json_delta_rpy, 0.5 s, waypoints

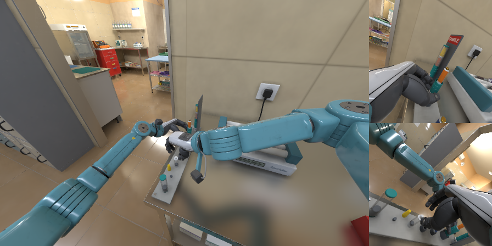R 472 -35 90, 26 14 -95, 73 62 29, 29, tips 15 25 125, 24 68 126, 7 69 125. L 620 -113 58, -28 -86 -43, -95 31 0, 18, tips 15 -28 125, 21 -61 126, 4 -61 126. Base. Head -10 36. Camera 173 -15 449, 79 -14 -59, -17 -99 0

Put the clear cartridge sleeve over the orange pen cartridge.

{"right": {"position": {"x": 2.6, "y": 0.5, "z": -26.3}, "rotation": {"roll": -7.4, "pitch": 13.1, "yaw": -1.0}, "thumb": {"thumb_x": 0.2, "thumb_y": 0.3, "thumb_z": 0.1}, "index": {"index_x": 0.0, "index_y": 0.1, "index_z": 0.0}, "middle": {"middle_x": 0.0, "middle_y": 0.1, "middle_z": 0.0}}, "left": {"position": {"x": -0.4, "y": 0.0, "z": -0.2}, "grip": 0.00, "thumb": {"thumb_x": 1.0, "thumb_y": -14.7, "thumb_z": -4.3}, "index": {"index_x": -0.9, "index_y": 9.7, "index_z": -3.3}, "middle": {"middle_x": 0.0, "middle_y": 3.5, "middle_z": -2.6}}, "base": {"forward": -0.1, "left": 0.2, "turn_left": 0.0}}
